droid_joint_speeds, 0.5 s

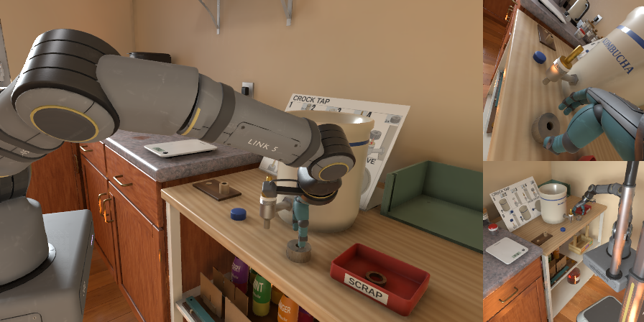R joints 55 58 56 77 -9 55 -77, 555 -76 908, 0 0 -100, 46 89 0, 49, tips 13 8 104, 20 70 105, 6 71 105. Torso joints 535. Base. Camera 257 -519 1203, 35 89 -28, 93 -35 3

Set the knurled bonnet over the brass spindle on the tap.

[-0.01, 0.11, -0.06, 0.03, -0.03, -0.11, -0.06, 0.39, 0.000, 0.000, 0.000, 0.000, 0.000, 0.000, 0.000, 0.000, 0.000, 0.000, 0.000, 0.000, 0.000]
